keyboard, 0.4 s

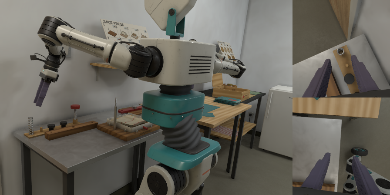R 277 213 1405, 0 100 0, 72 0 -70, 50. L -498 286 1046, -28 94 -19, -57 0 82, 46. Base. Camera 450, 2 21 98, 100 -7 0

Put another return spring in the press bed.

L> a14 f48 s12
